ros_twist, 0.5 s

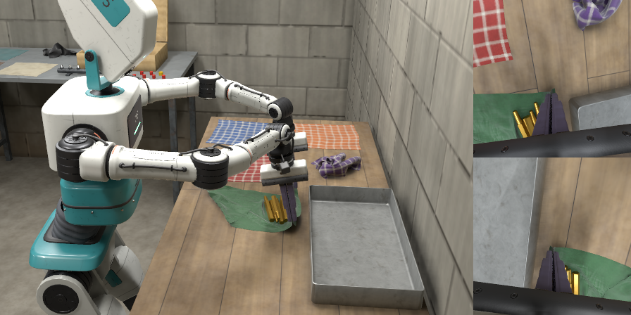R 581 -13 49, 19 -2 -98, -98 9 -19, 2. L 602 195 50, 19 -2 -98, 98 -9 19, 2. Base. Camera 432 -1441 876, -1 91 -41, 100 1 0

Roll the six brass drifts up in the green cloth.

right_twist: {linear: {x: -0.041, y: 0.004, z: 0.009}, angular: {x: -0.02, y: -0.22, z: 0.00}}
right_gripper: {position: 0.003}
left_twist: {linear: {x: -0.042, y: 0.004, z: 0.009}, angular: {x: -0.02, y: -0.21, z: 0.00}}
left_gripper: {position: 0.003}
cmd_vel: {linear: {x: 0.000, y: 0.000}, angular: {z: 0.000}}
